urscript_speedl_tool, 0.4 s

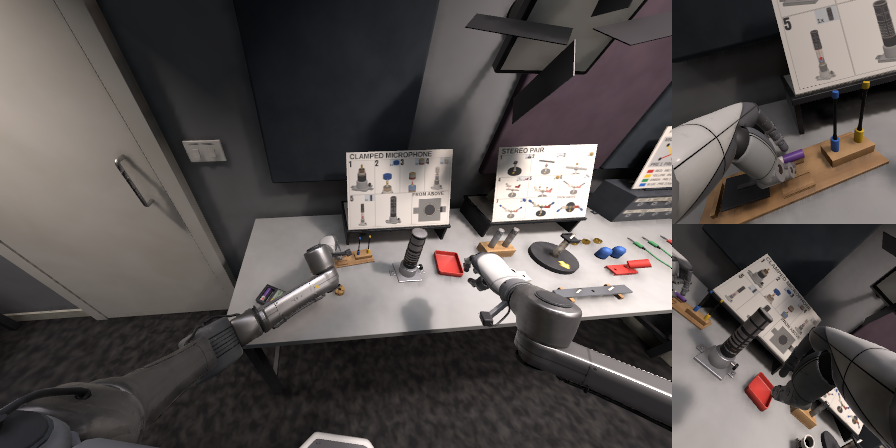R 379 526 388, 13 87 47, -14 -45 88, 7, tips 16 34 135, 17 66 135, 6 47 81, -11 44 72. L 13 683 606, 36 90 26, 21 19 -96, 10, tips 16 -33 134, 16 -70 136, 7 -47 80, -11 -44 71. Base. Camera 708, 0 66 76, 100 0 0

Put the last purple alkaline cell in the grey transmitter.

speedl(in_tool([0.000, 0.000, 0.000, 0.00, 0.00, 0.00]), a=5) # right
rq_move(237) # right
set_thumb([0.000, 0.000, 0.000]) # right
set_index([0.000, 0.000, 0.000]) # right
set_middle([0.000, 0.000, 0.000]) # right
set_ring([0.000, 0.000, 0.000]) # right
speedl(in_tool([0.000, 0.000, 0.000, 0.00, 0.00, 0.00]), a=5) # left
rq_move(245) # left
set_thumb([0.000, -0.013, 0.000]) # left
set_index([0.000, 0.012, 0.000]) # left
set_middle([0.000, 0.000, 0.000]) # left
set_ring([0.000, 0.000, 0.000]) # left
set_base([0.000, 0.000, 0.000])
